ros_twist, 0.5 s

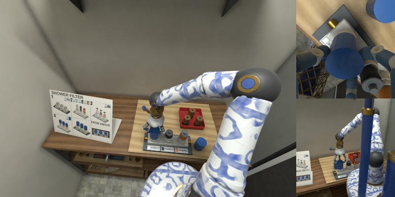R 396 148 156, 0 1 -100, 32 -95 -1, 52, tips 0 -35 147, 27 17 146, -22 26 146. Base. Head 5 47. Camera 20 157 820, 68 5 -73, 8 -100 0

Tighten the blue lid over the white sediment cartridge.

twist: {linear: {x: 0.000, y: 0.000, z: 0.000}, angular: {x: 0.00, y: 0.00, z: 0.00}}
gripper: {position: 0.066}
thumb: {thumb_x: 0.000, thumb_y: -0.017, thumb_z: 0.001}
index: {index_x: 0.022, index_y: 0.009, index_z: 0.002}
middle: {middle_x: -0.021, middle_y: 0.010, middle_z: 0.002}
cmd_vel: {linear: {x: 0.000, y: 0.000}, angular: {z: 0.000}}
head: {pan: 0.00, tilt: 0.00}
